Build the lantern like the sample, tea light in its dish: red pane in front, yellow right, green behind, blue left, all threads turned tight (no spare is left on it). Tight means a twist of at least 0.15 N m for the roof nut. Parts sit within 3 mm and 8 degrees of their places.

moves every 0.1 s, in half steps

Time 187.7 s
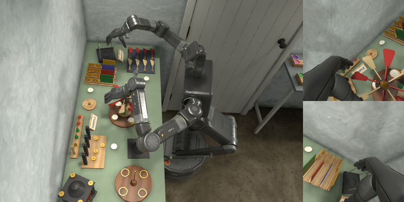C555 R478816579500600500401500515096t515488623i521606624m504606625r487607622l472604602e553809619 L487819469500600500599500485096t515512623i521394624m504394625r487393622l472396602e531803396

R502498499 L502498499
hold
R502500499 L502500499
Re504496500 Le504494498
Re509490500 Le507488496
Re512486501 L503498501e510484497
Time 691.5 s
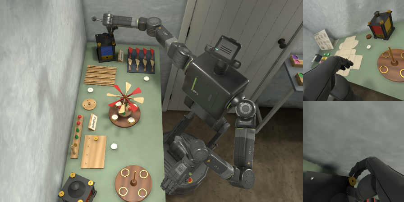C555 R464833627501600500508500600025t513527625i524567626m507567625r490543556l478542551e539776584 L559806352500600500574500567096t515512623i521394624m504394625r487393622l472396602e642801354

R504496498500386500500t501498500i500502500m500501500r500500503l500499503
R502498499498384501500r500499504
R499498498498390501500r500498507l501498506e568516515
R500496500499400503500t501503500i500497500m500498500r500498508l501498507
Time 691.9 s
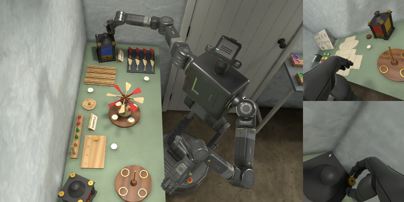C555 R465833627501600500443501582029t514525625i524569626m507569626r490542559l478541554e557778590 L559806352500600500574500567096t515512623i521394624m504394625r487393622l472396602e642801354

R499496498499410503500t501506500i500493500m500494500
R500496500499420503500t501506500
R499498498501424502500t500502499i499497499m500499499
R499498498501424502500t501510497i499495498m499496498r500500499l500500499
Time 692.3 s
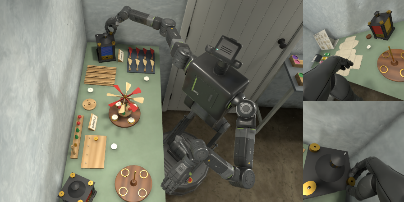C555 R465833628500600500404500528020t516529625i524564626m507564626r490540566l479539560e558782589 L559806352500600500574500567096t515512623i521394624m504394625r487393622l472396602e642801354

R499498498501464502500t501518494i498491497m499493497r500500497l501500497
R499498498500522500500t501525491i498488496m499489496
R500496496502562499500t502528489i498487496m500490496r500500497l501501497e531482509
R500496496502576499500t502527490m500492496r500500497l501500497
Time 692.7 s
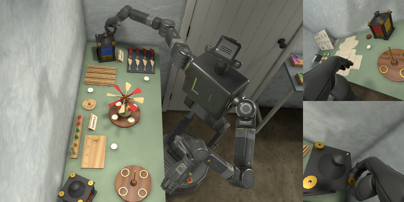C555 R465833628500600499405500530016t515531624i523562625m506561624r490540563l479539557e559782590 L559806352500600500574500567096t515512623i521394624m504394625r487393622l472396602e642801353

R500496496503580501500t502522492i499489496m500492497
R498498496502582499500r500500497l500500498e488480499
R498498496500592500500t502517494i499491497m500494497r500500497l500500498
R498498496500604500500l500500498
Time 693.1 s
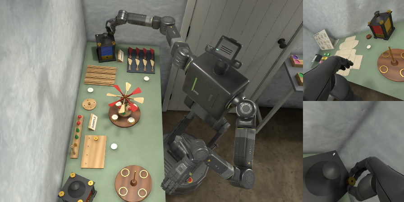C555 R465833627500600500437500578016t514531624i524562625m506562624r490540560l479539554e557777590 L559806352500600500574500567096t515512623i521394624m504394625r487393622l472396602e642801354

R498498496500612500500t503516496i498492498m499494498r500501497l500501498
R498498496500616500500t503515496i498493498m499494498
R498498496500610500500t502507498i499497499m500497499r500500499
R498498496499600498500t500500499i501500500m501500500r500499501l500499501
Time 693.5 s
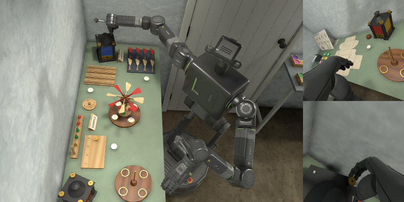C555 R464833627499600500510500600017t513531624i524562625m506562624r490541557l479540552e539774584 L559806352500600500574500567096t515512623i521394624m504394625r487393622l472396602e642801354

R498500496499582498500t500499500i501501500m501501500l500499501
R500498496499528498500t500499500i500502500m500502500r500500501
R500496496500464500500t501499500i500503500m500502500
R505496497500422500500t501497500i500504500m500502500e594520554
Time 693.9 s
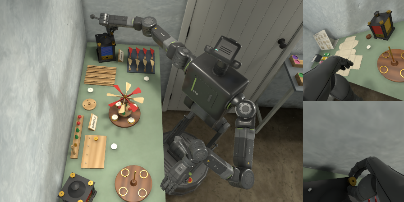C555 R464834627501600500531500595022t513529624i524565625m507566625r490540558l478539553e532773580 L559807352500600500574500567096t515512623i521394624m504394625r487393622l472396602e642801353

R506494499500400500500
R504496498500390500500t500498500i500501500m500501499
R501496497498384501500t500499500i500501500m500501500r500500503l500500502e594518531
R501498497498386501500t501499500i499501500r500500504l501499503
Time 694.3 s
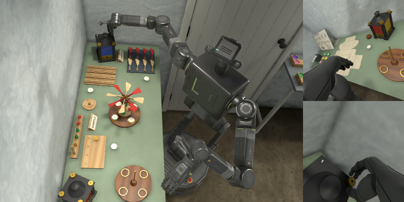C555 R464833627501600500459500591026t514526624i525567625m507567624r490540559l478539553e552776589 L559806352500600500574500567096t515512623i521394624m504394625r487393622l472396602e642801353

R502498499499400503500r500499503l501500505
R500498500501410502500t501503500i499497500m500498500r500500505l500500505
R499498498501418502500t501504500i500495500m500496500
R499498498499422503500l500500502e493530495
